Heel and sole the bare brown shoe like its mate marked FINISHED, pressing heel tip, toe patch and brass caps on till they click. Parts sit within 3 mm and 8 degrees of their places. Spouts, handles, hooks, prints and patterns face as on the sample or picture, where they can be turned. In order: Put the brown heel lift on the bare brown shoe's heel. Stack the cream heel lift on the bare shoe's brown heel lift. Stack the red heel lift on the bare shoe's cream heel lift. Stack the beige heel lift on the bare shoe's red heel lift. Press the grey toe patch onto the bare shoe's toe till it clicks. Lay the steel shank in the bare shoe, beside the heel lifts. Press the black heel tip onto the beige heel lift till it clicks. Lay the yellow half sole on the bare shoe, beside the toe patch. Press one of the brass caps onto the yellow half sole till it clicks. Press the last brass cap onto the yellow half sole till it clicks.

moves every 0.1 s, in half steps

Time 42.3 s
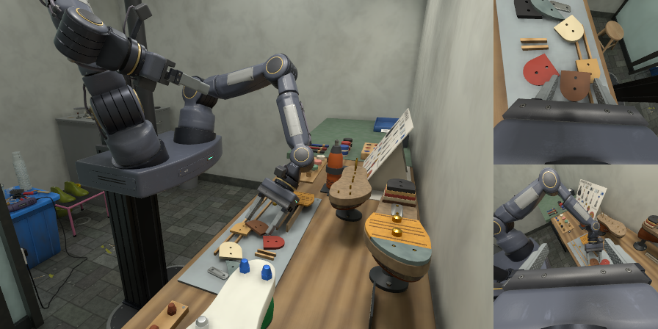C519 R471512422567541562563511423110e393447441 L506610434442572462429477567068e528508505

L497500501500500500460
L497500501500500500460
L499496502500500500490
L505478504499498497490
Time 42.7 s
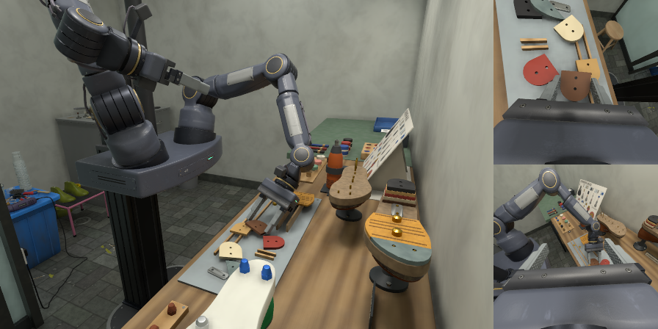C519 R471512422567541562563511423110e393447441 L506610434442572462429477566058e528508505

L510456507499496496490
L519430514500494494500
L528412519500492492500
L537406524501490490500e484420545
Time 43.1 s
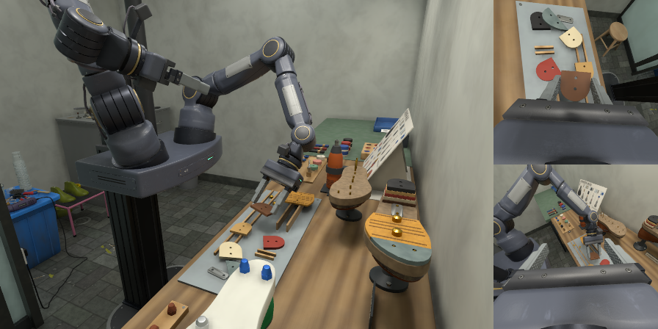C519 R471512422567541562563511423110e393447441 L510597436447575460425481563058e526495510

L542408528501490490500e479424548
L548412534501492490500
L553416538501492490500
L562422542501490490500
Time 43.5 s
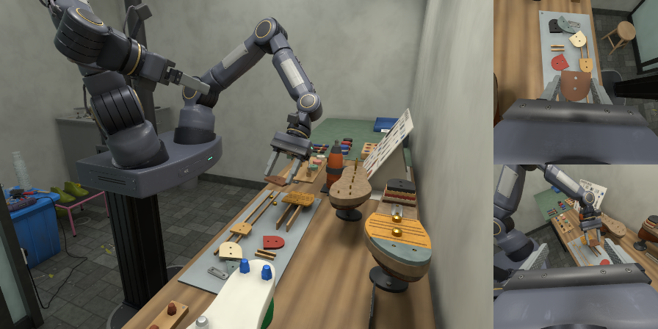C519 R471512422567541562563511423110e393447441 L522576443457579457419487557058e521480521

L567432546502490488500
L574442550502490488500
L580450554501490490500
L585460558503490490500
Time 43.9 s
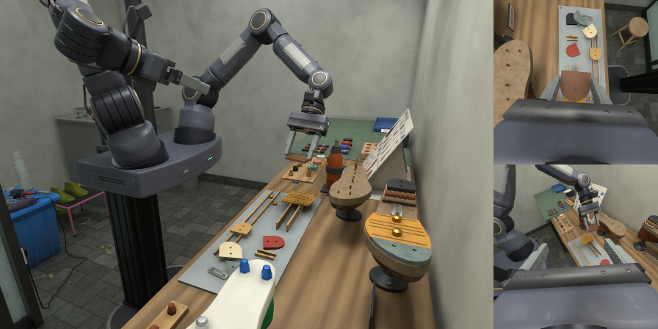C519 R471512422567541562563511423110e393447441 L538565454467583455414493550058e517472530

L583470557504490489500
L583480557504490489500
L578486554503492490500
L560494542502494492500
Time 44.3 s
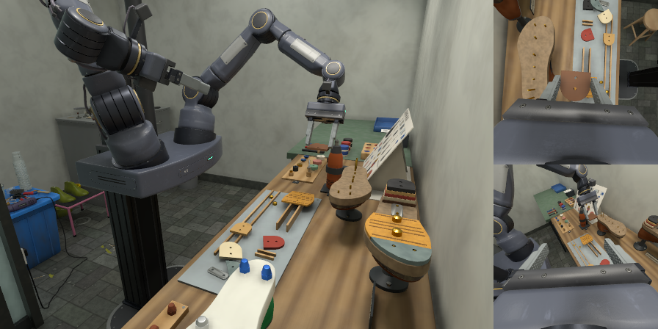C519 R471512423567541562563511423110e393447441 L554561465475586455411498545058e517471535

L540498527502494494500
L519500514
L505498506
hold
hold
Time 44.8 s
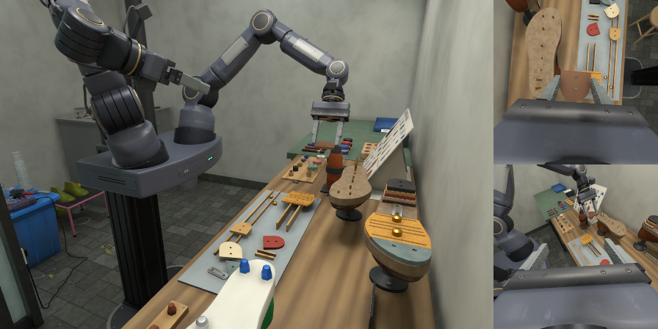C519 R471512423567541562563511423110e393447441 L559561468479587455410500543058e518471536

hold
hold
hold
L496500501
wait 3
